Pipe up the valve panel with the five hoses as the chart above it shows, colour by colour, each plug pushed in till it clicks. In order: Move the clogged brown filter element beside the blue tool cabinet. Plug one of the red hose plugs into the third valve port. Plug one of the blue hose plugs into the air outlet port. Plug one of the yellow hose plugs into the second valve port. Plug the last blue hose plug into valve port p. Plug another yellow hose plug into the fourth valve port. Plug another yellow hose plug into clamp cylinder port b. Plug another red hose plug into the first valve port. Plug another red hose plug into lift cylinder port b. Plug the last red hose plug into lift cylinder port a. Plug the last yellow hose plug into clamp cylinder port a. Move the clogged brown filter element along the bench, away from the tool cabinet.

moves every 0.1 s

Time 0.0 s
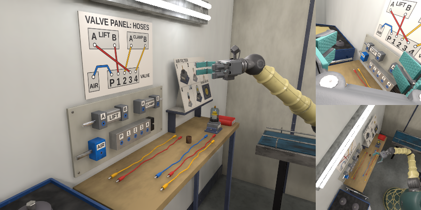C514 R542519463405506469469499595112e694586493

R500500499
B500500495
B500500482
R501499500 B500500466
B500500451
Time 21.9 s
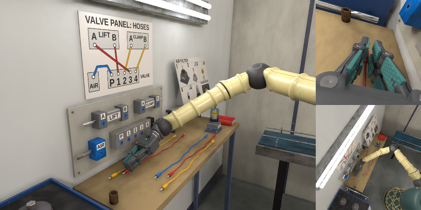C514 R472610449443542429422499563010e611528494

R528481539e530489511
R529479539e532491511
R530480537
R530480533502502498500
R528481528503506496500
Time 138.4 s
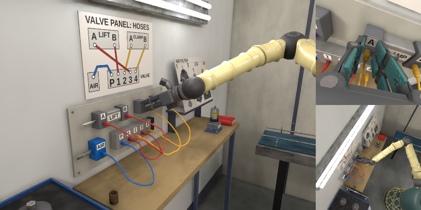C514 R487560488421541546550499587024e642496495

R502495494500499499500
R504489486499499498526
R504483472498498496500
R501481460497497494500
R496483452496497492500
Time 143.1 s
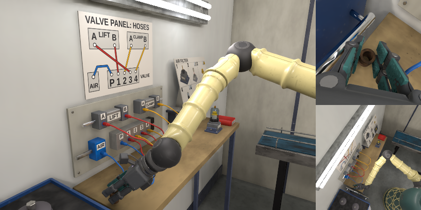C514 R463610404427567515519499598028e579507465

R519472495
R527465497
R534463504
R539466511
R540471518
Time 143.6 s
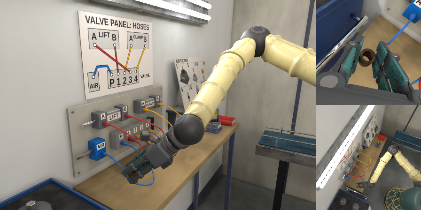C514 R480592406427566515519499598028e593493471

R541475524
R541480528
R541484531
R540488534
R539491538
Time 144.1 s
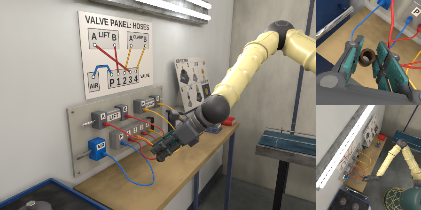C514 R502583423427566515519499598028e621487484

R537494539e558500520
R536496539e558503517
R535498541e558507516
R534500542e559510514
R532502543e557512511
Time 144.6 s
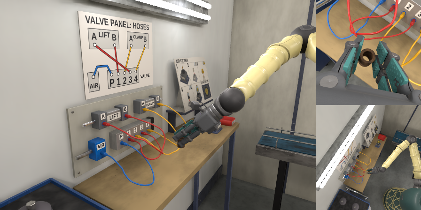C514 R522581446427566515519499598028e654490494

R531504543e556515509
R529505544500500500500e554516507
R527507544
R525509546
R524511546
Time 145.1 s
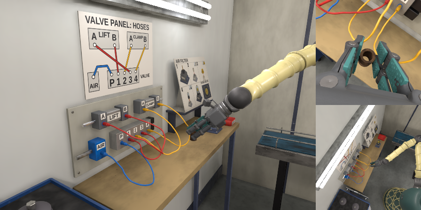C514 R537585471426566514518499598028e683500497

R522512546
R519513547
R515516547
R512519548
R508521547
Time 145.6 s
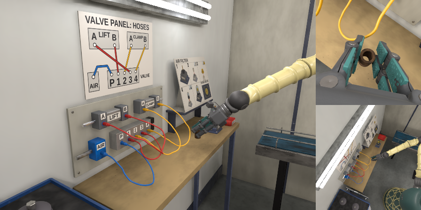C514 R546594498426566514519499598028e698507497

R503522547
R496525545
R490526541
R487525533
R485520524
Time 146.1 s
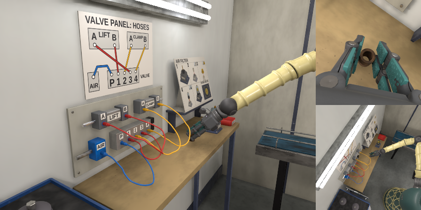C514 R542608520427566515519499598028e687505499

R487514515
R489509508
R492505503
R495503502500500500518
R497501501
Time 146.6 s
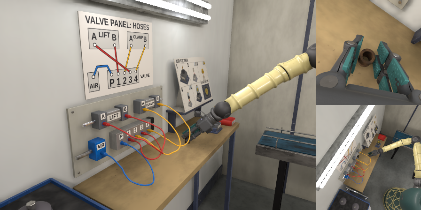C514 R537612524427566515519499598040e679507500

hold
hold
hold
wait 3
R500499498
hold
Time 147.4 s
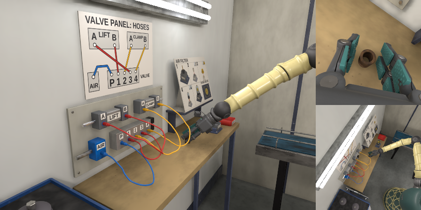C514 R537612524427566515519499598046e678507501

hold
hold
R501494498
R503487497499500500514
R504474494
R506464493
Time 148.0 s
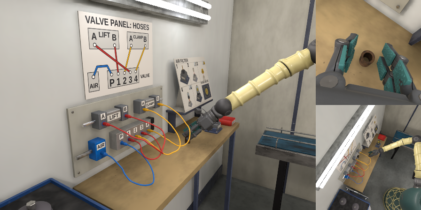C514 R538606523426566514519500598059e679499498

R511459491500501500500
R516458488500503500500
R521459486500507500500e538488487
R523462484500510499500e549507493
R524468483500511499500e548514495
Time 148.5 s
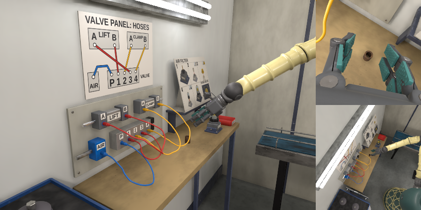C514 R548584517428566521528500596060e694488490

R524473483500510500500e541511493
R519481486500507500500e528506493
R512488490500504499500
R506496496500502499500
hold
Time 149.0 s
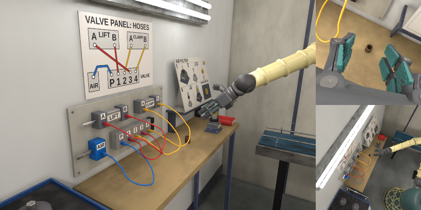C514 R557575511431566529539500592060e708491487

hold
hold
hold
hold
R499499499
hold
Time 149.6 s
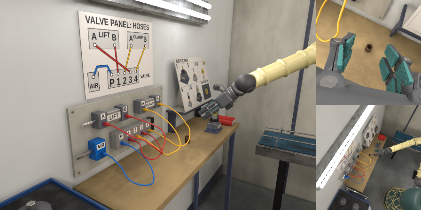C514 R557575511431566529539500592060e708491487

hold
hold
hold
hold
hold
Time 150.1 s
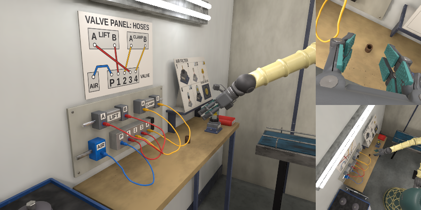C514 R557575511431566529539500592060e707491487

hold
hold
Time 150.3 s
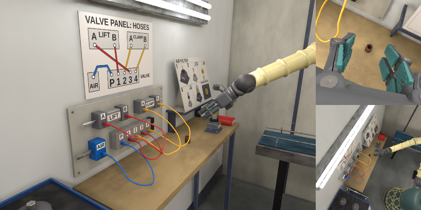C514 R557575511431566529539500592060e707491487

hold
hold
R501500499
hold
hold
R499499499
R499500500
hold
hold
R500499499
hold
R499499499
done
